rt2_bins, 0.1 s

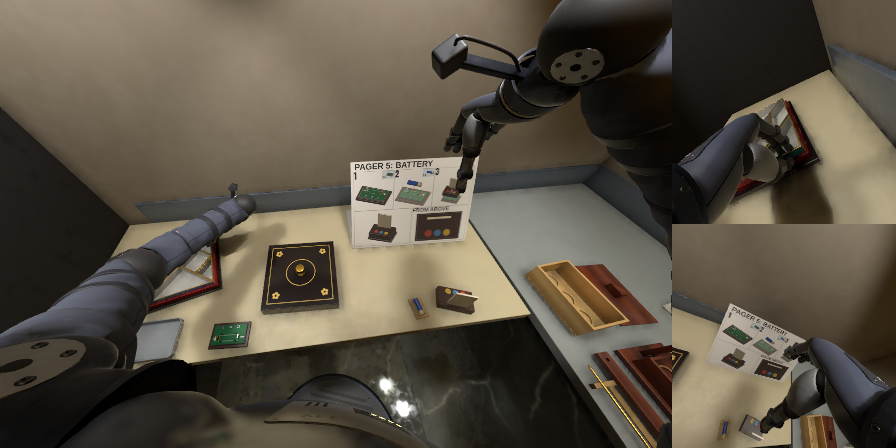R 493 -126 447, 0 0 -100, 100 0 0, 96, tips 15 -12 123, 21 106 124, 4 106 125, -13 107 122, -28 104 102. L 500 535 39, 0 32 -95, 55 -79 -27, 5, tips 15 -39 124, 23 -59 125, 6 -58 125, -10 -43 56, -22 -42 51. Base. Camera 126 15 678, 63 12 -76, 19 -98 0

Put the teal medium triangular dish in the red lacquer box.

0 128 128 128 128 128 128 0 128 128 128 128 128 128 128 128 128 128 128 128 128 128 128 128 128 128 128 128 128 213 128 130 128 128 128 128 128 128 128 128 128 129 128 128 129 128 128 128
